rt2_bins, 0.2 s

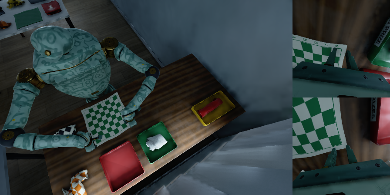R 500 -153 42, -1 0 -100, 100 0 -1, 31. L 495 141 41, 0 -1 -100, 100 1 0, 30. Base. Camera 763 118 1005, -37 21 -91, 50 87 0

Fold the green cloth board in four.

0 128 127 120 128 128 128 184 128 129 120 128 128 128 186 128 128 128
